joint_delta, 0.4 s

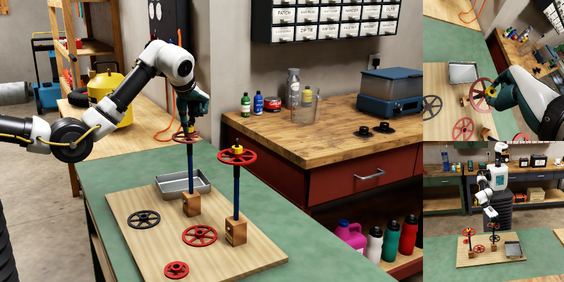R joints 65 9 71 29 -102 -30, 655 -240 305, 0 -1 -100, 80 60 -1, 12, tips 17 28 124, 15 64 125, 7 45 63, -10 42 57, -22 41 52. Torso joints 332. Base. Camera 129 -1136 650, 52 78 -35, 83 -56 -1

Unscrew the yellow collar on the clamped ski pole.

R620521268617458209488t499517495i503483494m500500500r500501499l500501499 B500500500
